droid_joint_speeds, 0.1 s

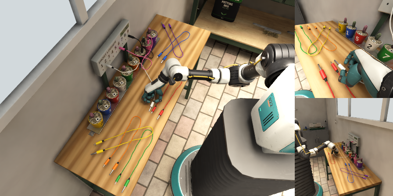R joints -2 26 106 50 -63 6, 435 -248 15, -5 45 -89, 99 11 0, 11, tips 17 29 107, 18 65 108, 7 43 74, -10 40 66, -21 39 60. Torso joints 429. Base. Camera 421 337 1064, 4 -50 -86, -100 -6 -1

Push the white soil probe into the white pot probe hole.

[0.01, -0.13, -0.16, -0.05, 0.07, -0.15, 0.89, 0.000, 0.000, 0.000, 0.000, 0.000, 0.000, 0.000, 0.000, 0.000, 0.000, 0.000, 0.000, 0.000, 0.000, 0.000, 0.000, 0.000, 0.000, 0.00]
